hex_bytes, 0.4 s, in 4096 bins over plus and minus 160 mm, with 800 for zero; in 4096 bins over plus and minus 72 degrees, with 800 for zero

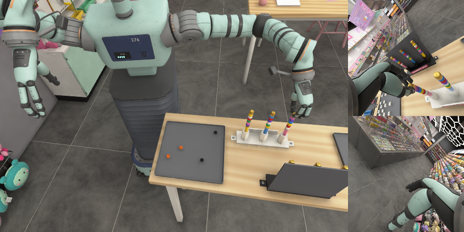R -323 341 348, 0 100 0, -3 0 -100, 81, tips 13 -10 103, 18 89 104, 3 90 105. L 354 601 462, 0 100 0, -23 0 97, 8, tips 13 -28 105, 21 -48 106, 6 -50 106. Base. Camera 1592, -7 78 62, 100 9 0

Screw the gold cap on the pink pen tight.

8008008008008008000008008008008008008008008008007FC7FF8057FF802872FFF81872F7B27EE8347E27F48697D4800800800
